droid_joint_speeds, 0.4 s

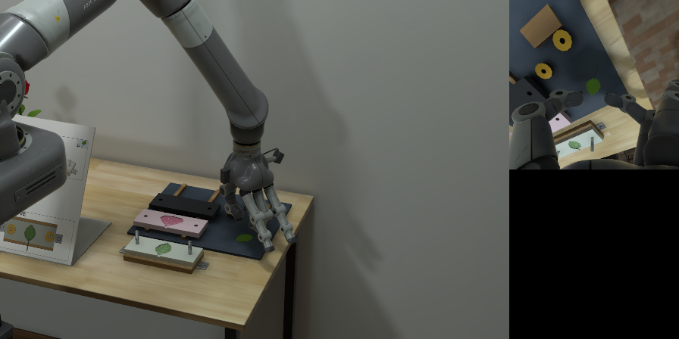R joints 2 67 -25 92 35 37 53, 591 -195 810, -1 0 -100, -41 -91 0, 33, tips 0 -29 158, 30 123 158, 0 27 160, -30 125 157. Torso joints 900. Camera -827 -979 1801, 78 42 -47, 48 -88 2

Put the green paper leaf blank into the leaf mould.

[0.13, 0.11, 0.16, -0.10, -0.08, -0.13, -0.37, 0.78, 0.000, 0.000, 0.000, 0.000, 0.000, 0.000, 0.000, 0.000, 0.000, 0.000, 0.000, 0.000, 0.000]
